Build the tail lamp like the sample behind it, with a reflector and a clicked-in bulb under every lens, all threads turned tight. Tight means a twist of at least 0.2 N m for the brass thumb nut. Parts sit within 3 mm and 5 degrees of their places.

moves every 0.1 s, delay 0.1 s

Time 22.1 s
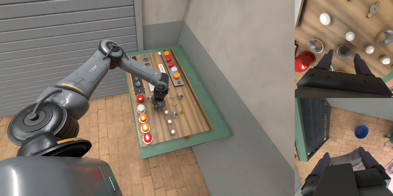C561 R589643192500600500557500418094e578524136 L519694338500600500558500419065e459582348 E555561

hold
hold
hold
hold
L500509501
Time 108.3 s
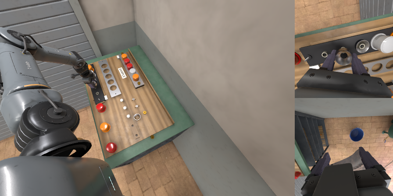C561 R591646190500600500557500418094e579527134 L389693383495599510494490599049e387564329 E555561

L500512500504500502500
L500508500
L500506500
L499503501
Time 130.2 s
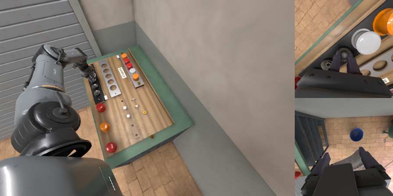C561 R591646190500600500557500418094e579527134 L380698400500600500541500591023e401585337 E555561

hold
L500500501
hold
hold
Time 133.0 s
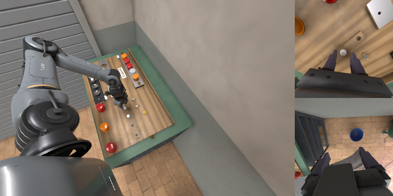C561 R591646190500600500557500418094e579527134 L457691334500600500541500591042e398575337 E555561

L500505499
hold
hold
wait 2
L501509501
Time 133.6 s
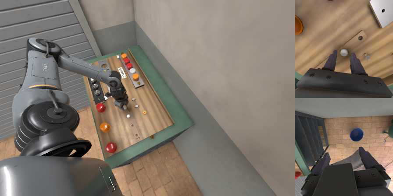C561 R591646190500600500557500418094e579527134 L457693333500600500541500591042e399577337 E555561

L501518501
L501518500
L500512500
L500506500
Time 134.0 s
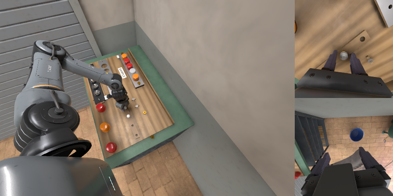C561 R591646190500600500557500418094e579527134 L458699333500600500541500591042e401580338 E555561

hold
hold
L500500500500500500460
L500500500500500500460
L500500500500500500460
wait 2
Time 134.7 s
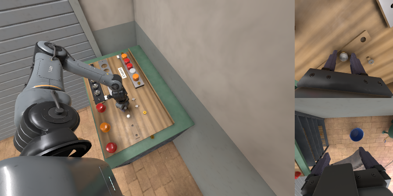C561 R591646190500600500557500418094e579527134 L458700333500600500541500591042e402581338 E555561

L500500500500500500472
hold
hold
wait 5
L500490500
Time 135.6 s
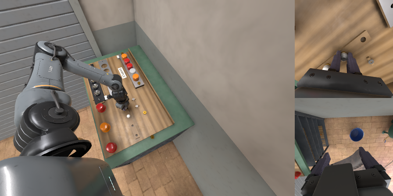C561 R591646190500600500557500418094e579527134 L458700333500600500541500591022e402581338 E555561

L499478501
L492470507
L482467513
L470474521
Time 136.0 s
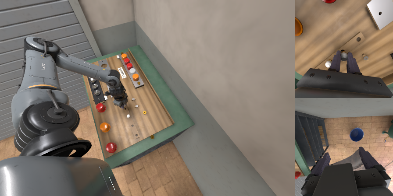C561 R591646190500600500557500418094e579527134 L455690335500600501541500591022e398576337 E555561

L461484528e477472484
L456493531e479479483
L456498532
L455500532
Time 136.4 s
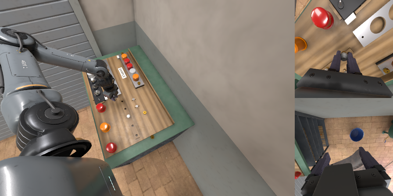C561 R591646190500600500557500418094e579527134 L438684348500600500541500591022e389564330 E555561

L456500533
L456500533500499500500
L455500532
L456500532
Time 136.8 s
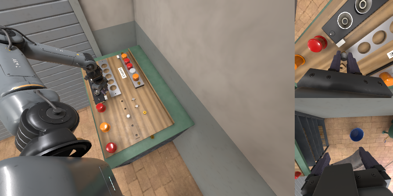C561 R591645190500600500557500418094e579527134 L418684362500600500541500591022e385558326 E555561

L457500531
L459500530
L462500527
L470500522
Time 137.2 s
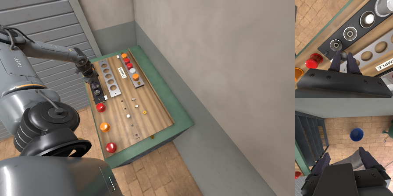C561 R590646190500600500557500418094e579527134 L399684376500600500541500591022e385558326 E555561

L478500516
L486500510
L491500506
L495500504
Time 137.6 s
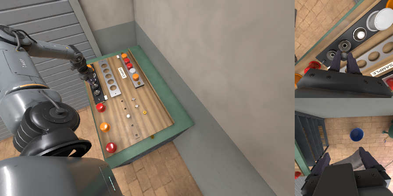C561 R591646190500600500557500418094e579527134 L390684382500600500541500591022e387560328 E555561

L497500502
hold
hold
hold
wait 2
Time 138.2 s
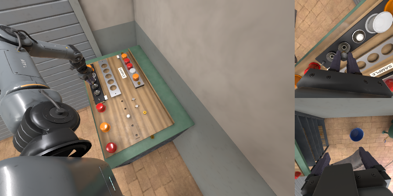C561 R591646190500600500557500418094e579527134 L389684383500600500541500591022e387561328 E555561

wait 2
L499510501
L498519502
L499520501
L499515501
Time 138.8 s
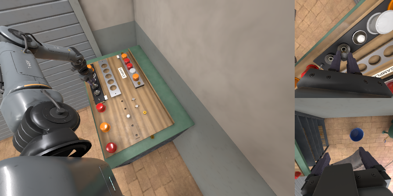C561 R591645190500600500557500418094e579527134 L388689383500600500540500591022e389563330 E555561

L500511500
L500508499
L500507500
L500507501
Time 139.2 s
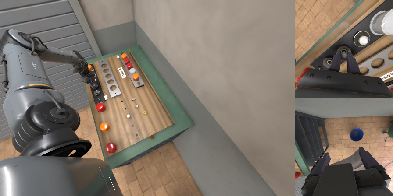C561 R591645190500600500557500418094e579527134 L388694383500600500541500591022e390567332 E555561

L500509500
L500511499
L500511500
L500511500
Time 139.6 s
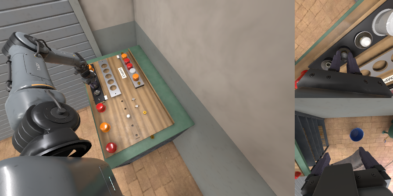C561 R591646190500600500557500418094e579527134 L388697383500600500540500591022e392570333 E555561

L500512500
L500511500
L500504500
L500498500
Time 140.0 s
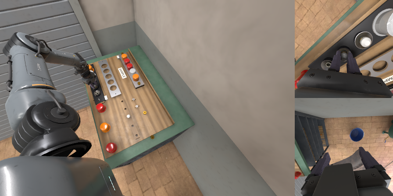C561 R590646190500600500557500418094e579527134 L388697383500600499540500592022e392570333 E555561

L500497500
L500496501
hold
L499497501
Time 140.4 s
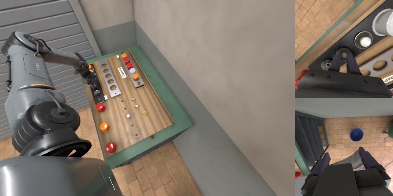C561 R591645190500600500557500418094e579527134 L389697383500600500540500591022e392569333 E555561

hold
hold
L499499501
L500501501500500500510
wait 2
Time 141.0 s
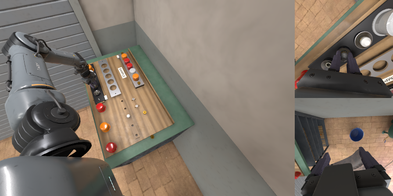C561 R591645190500600500557500418094e579527134 L388697383500600500540500591022e392570333 E555561

hold
hold
L500500500500500500500
L501498499
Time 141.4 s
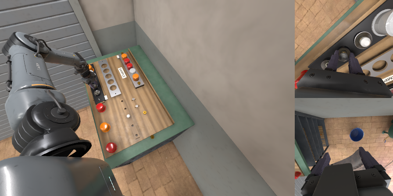C561 R591646190500600500557500418094e579527134 L388697384500600500540500591032e392570333 E555561

L504486496
L510474491500500500509
L522474481e484475485
L534481471e485479485
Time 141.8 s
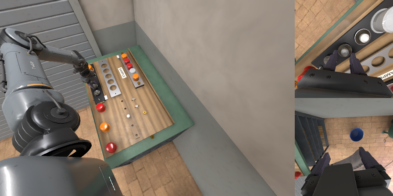C561 R590646190500600500557500418094e579527134 L390691382500600500540500591041e389564330 E555561

L540490465e490485489
L541496464e494491493
L541499464e496497496
L541500464
